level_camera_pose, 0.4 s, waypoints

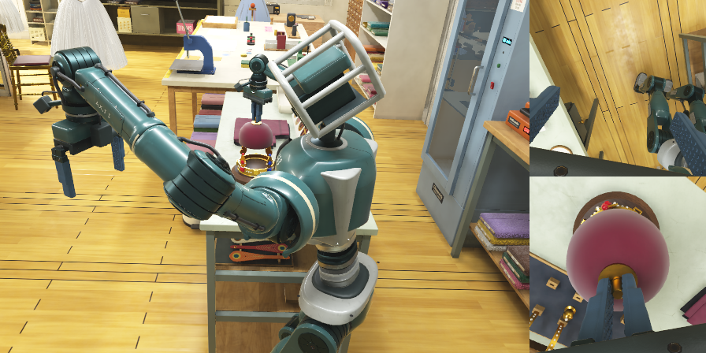R -2 611 1574, 0 100 0, -72 0 69, 11. L -301 414 725, 0 100 0, 48 0 88, 110. Base. Camera 870, 2 48 88, 100 -5 0
R499653643500600500428500569011 L425603431500600500548500588110 B500500500

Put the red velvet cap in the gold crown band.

R500653643499600500428499569000 B498499498
